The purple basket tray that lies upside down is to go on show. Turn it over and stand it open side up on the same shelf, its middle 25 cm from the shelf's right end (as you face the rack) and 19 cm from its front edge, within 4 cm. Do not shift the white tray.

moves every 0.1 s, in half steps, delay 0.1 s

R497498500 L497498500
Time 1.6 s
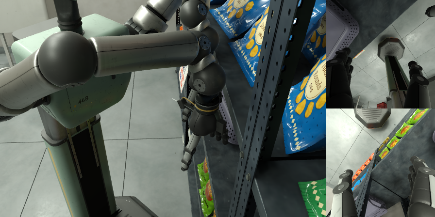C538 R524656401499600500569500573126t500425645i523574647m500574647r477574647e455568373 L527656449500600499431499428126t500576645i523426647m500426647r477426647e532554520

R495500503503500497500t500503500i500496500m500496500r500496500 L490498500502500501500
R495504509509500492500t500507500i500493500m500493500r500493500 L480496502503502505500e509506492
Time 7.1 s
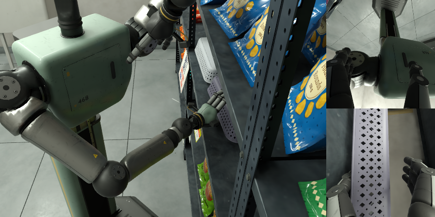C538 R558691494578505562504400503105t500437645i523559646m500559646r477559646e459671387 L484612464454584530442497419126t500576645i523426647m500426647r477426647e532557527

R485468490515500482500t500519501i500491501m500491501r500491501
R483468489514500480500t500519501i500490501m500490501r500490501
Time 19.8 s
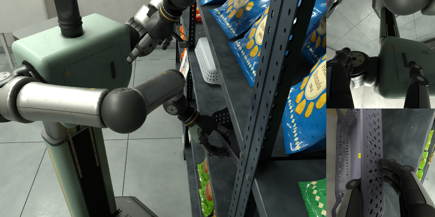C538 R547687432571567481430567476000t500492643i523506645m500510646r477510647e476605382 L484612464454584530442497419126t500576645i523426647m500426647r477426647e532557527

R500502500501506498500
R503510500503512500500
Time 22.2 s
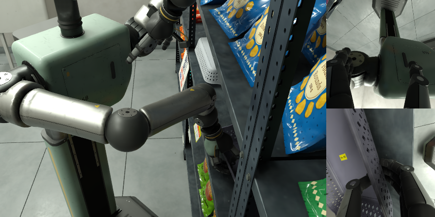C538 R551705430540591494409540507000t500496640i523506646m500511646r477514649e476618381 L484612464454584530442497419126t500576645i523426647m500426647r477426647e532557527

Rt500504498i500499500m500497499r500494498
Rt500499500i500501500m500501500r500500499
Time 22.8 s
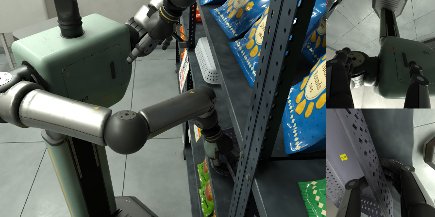C538 R551706429540591494409540508002t500493640i523507646m500513647r477517649e476619380 L484612464454584530442497419126t500576645i523426647m500426647r477426647e532557527

Rt500490502i500509501m500507500r500506499
Rt500483504i500514501m500510500r500508498
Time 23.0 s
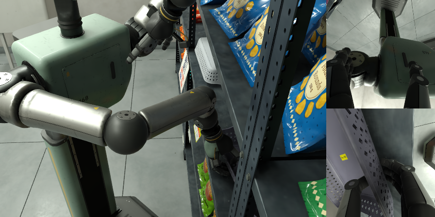C538 R551705429540591495409540508004t500492640i523508646m500514647r477519649e475619379 L484612464454584530442497419126t500576645i523426647m500426647r477426647e532557527

Rt500481504i500515501m500511500r500511497
Rt500482503i500514500m500511500r500509499
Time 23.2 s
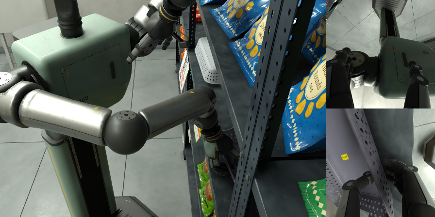C538 R551705429540591495409540508016t500485642i523515646m500519647r477522648e475619379 L484612464454584530442497419126t500576645i523426647m500426647r477426647e532557527

Rt500484502i500513500m500511500r500509500
Rt500485501i500513500m500511500r500512500
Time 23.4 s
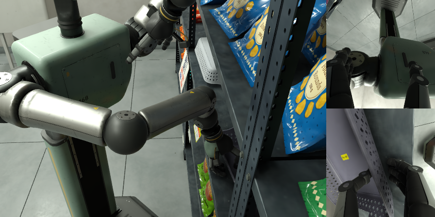C538 R551705429540591495409540508034t500474644i523524647m500526647r477527646e475619379 L484612464454584530442497419126t500576645i523426647m500426647r477426647e532557527

Ri500510500m500510500r500514500
Rt500495500m500510500r500513500
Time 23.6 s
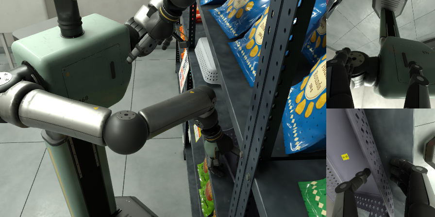C538 R552705429540591495409541508047t500466645i523531647m500531647r477530646e475619379 L484612464454584530442497419126t500576645i523426647m500426647r477426647e532557527

Ri500505500m500509500r500512500
Ri500505500m500508500
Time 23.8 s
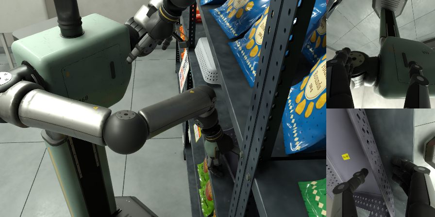C538 R552705429540591495409541508055t500461645i523535647m500535646r477535646e475619379 L484612464454584530442497419126t500576645i523426647m500426647r477426647e532557527

Rm500507500r500510501
Ri500504500m500507500
R494504501
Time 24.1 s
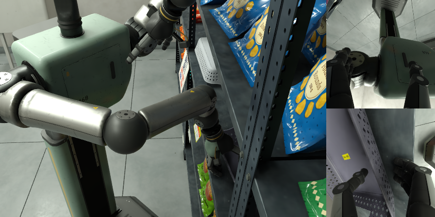C538 R552704429540591495409540508059t500461645i523538646m500538646r477538646e475619379 L484612464454584530442497419126t500576645i523426647m500426647r477426647e532557527

R494502501m500506501
R493500499m500505501
R493494499i500501500m500504501r500508501
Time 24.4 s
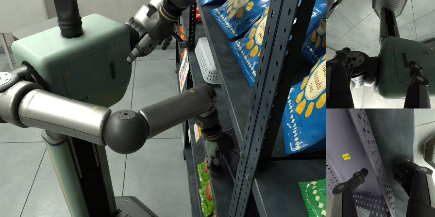C538 R552704429540592495409540508060t500461645i523539646m500539646r477539646e475618379 L484612464454584530442497419126t500576645i523426647m500426647r477426647e532557527

R492482501i500498500
R489468501m500498500r500504501
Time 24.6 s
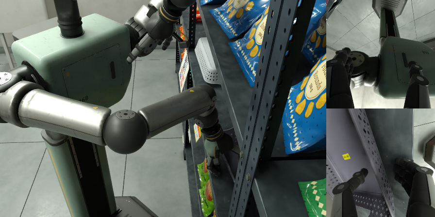C538 R551704429540592495409540508063t500461645i523540646m500542647r477542646e475618379 L484612464454584530442497419126t500576645i523426647m500426647r477426647e532557527

R484450500m500496500r500495500
R480436499m500496500r500493500
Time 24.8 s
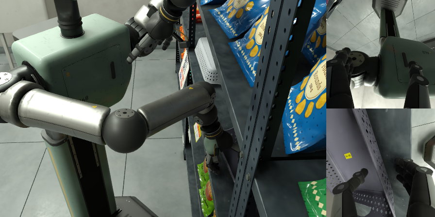C538 R550701429540592495409540508063t500461645i523539646m500542647r477546647e475616378 L484612464454584530442497419126t500576645i523426647m500426647r477426647e532557527

R473428501m500497500r500493500e490450487
R494502501r500496500
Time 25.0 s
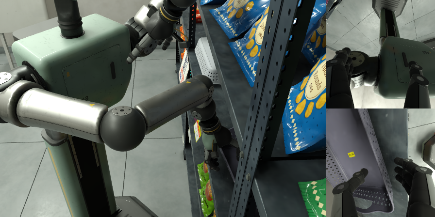C538 R549696429540591495409541508061t500461645i523538646m500540647r477542647e474614377 L484612464454584530442497419126t500576645i523426647m500426647r477426647e532557527

hold
hold
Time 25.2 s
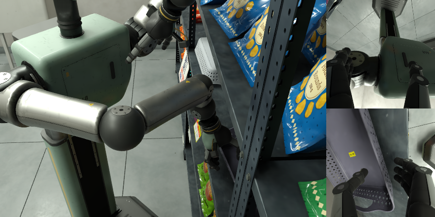C538 R549696429540591495409540508059t500461645i523538646m500538647r477539647e475614377 L484612464455584530442497419126t500576645i523426647m500426647r477426647e532557527

hold
hold
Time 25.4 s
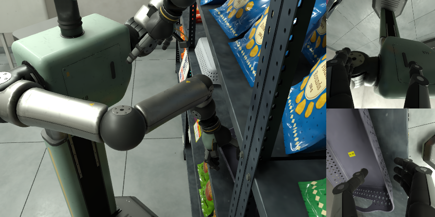C538 R549696429540591495409540508059t500461645i523538646m500538647r477538647e475614377 L484612464454584530442497419126t500576645i523426647m500426647r477426647e532557527

R493492499499498494500
R488486498499498486500
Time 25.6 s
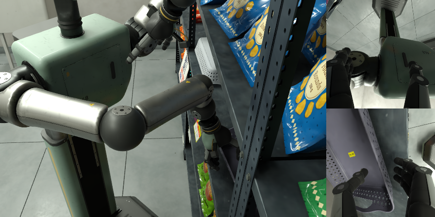C538 R549696429540591495409541508059t500461645i523538646m500538647r477538647e475614377 L484612464454584530442497419126t500576645i523426647m500426647r477426647e532557527

R483476499498496477500
R477468496498494475500
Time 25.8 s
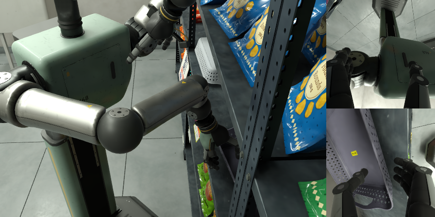C538 R548694429546588495412547506059t500461645i523538646m500538647r477538647e473613375 L484612464454584530442497419126t500576645i523426647m500426647r477426647e532557527

R464458493499490473500
R449452489499488473500
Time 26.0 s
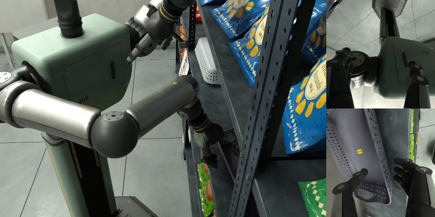C538 R545690428555583495417555504059t500461645i523538646m500538647r477538647e471612371 L484612464454584530442497419126t500576645i523426647m500426647r477426647e532557527

R432458482501488480500
R419472479500488487500
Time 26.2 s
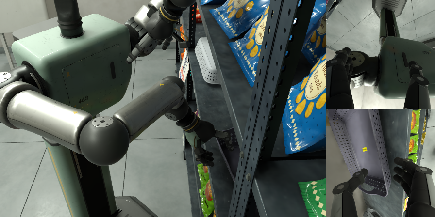C538 R539685427563577498423563500059t500461645i523538646m500538647r477538647e467610364 L484612464454584530442497419126t500576645i523426647m500426647r477426647e532557527

R421486479499490494500
R427492481500492497500
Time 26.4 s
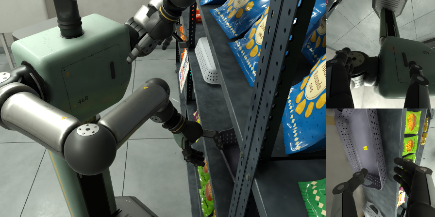C538 R531683424566575501425566496059t500461645i523538646m500538647r477538647e462609357 L484612464454584530442497419126t500576645i523426647m500426647r477426647e532557527

R437494485500494500500
R451498488500496500500
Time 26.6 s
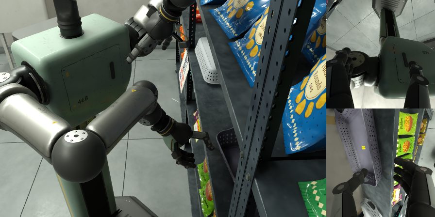C538 R523682422567574503426567494059t500461645i523538646m500538647r477538647e457608352 L484612464454584530442497419126t500576645i523426647m500426647r477426647e532557527

R466498490
R474500494
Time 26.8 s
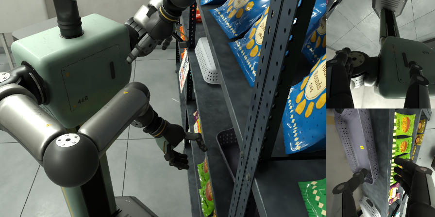C538 R519682421567574504426567494059t500461645i523538646m500538647r477538647e454608349 L484612464454584530442497419126t500576645i523426647m500426647r477426647e532557527

R484498497
R493498499
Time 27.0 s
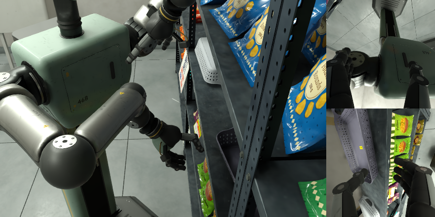C538 R516682420567574504426567494059t500461645i523538646m500538647r477538647e453608348 L484612464454584530442497419126t500576645i523426647m500426647r477426647e532557527

hold
hold
R497500500500498500500
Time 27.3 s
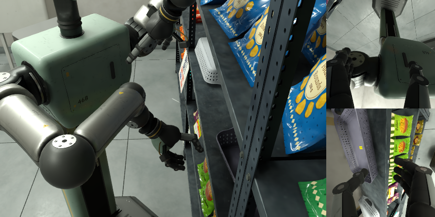C538 R516682420567574504426567494059t500461645i523538646m500538647r477538647e453608348 L484612464454584530442497419126t500576645i523426647m500426647r477426647e532557527

hold
hold
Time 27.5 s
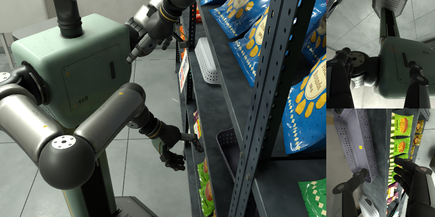C538 R516682420567574504426567493059t500461645i523538646m500538647r477538647e453608348 L484612464454584530442497419126t500576645i523426647m500426647r477426647e532557527

hold
hold
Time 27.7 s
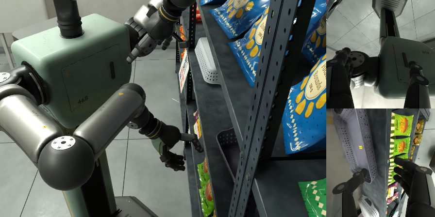C538 R516682420567574504426567493059t500461645i523538646m500538647r477538647e453608348 L484612464454584530442497419126t500576645i523426647m500426647r477426647e532557527

hold
hold
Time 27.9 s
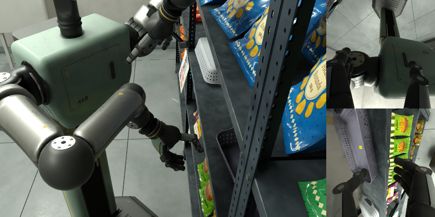C538 R516682420567574504426567493059t500461645i523538646m500538647r477538647e453608348 L484612464454584530442497419126t500576645i523426647m500426647r477426647e532557527

hold
hold
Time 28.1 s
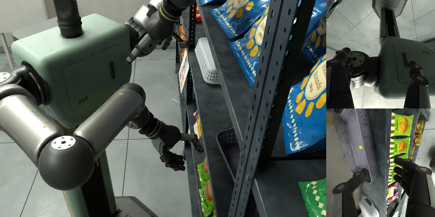C538 R516682420567574504426567493059t500461645i523538646m500538647r477538647e453608348 L484612464454584530442497419126t500576645i523426647m500426647r477426647e532557527

hold
